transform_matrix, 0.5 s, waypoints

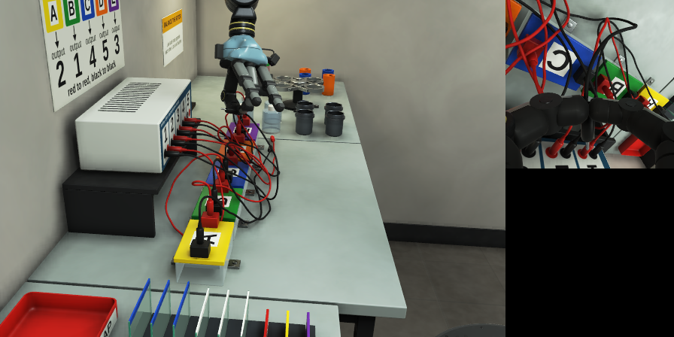R 735 212 194, -18 37 -91, -78 51 36, 0, tips 0 -13 156, 30 119 162, 0 8 158, -30 126 156. Base. Camera 214 1235 550, 39 -83 -39, -90 -44 2
matrix: -0.595 -0.783 -0.179 0.735 -0.780 0.509 0.366 0.212 -0.196 0.357 -0.913 0.194; gripper: 0.000; thumb: 0.000 -0.013 0.156; index: 0.030 0.119 0.162; middle: 0.000 0.008 0.158; ring: -0.030 0.126 0.156
base: 0.000 0.000 0.000

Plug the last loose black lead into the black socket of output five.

matrix: -0.900 -0.403 -0.167 0.831 -0.420 0.697 0.582 0.128 -0.118 0.593 -0.796 0.170; thumb: 0.000 0.002 0.147; index: 0.030 0.123 0.158; middle: 0.000 -0.016 0.141
